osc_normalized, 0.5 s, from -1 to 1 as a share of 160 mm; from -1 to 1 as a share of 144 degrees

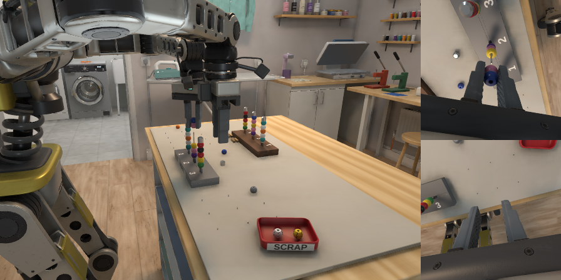R 421 -260 1016, 1 0 -100, -5 -100 0, 30. L 421 -18 973, 0 0 -100, -82 57 0, 18. Base. Camera 228 -818 1213, 28 90 -33, 96 -29 0

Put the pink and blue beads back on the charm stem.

[0.000, 0.000, 0.000, 0.000, 0.000, 0.000, 0.45, -0.002, -0.004, -0.079, 0.000, 0.000, 0.000, 1.00, 0.000, 0.000, 0.000]
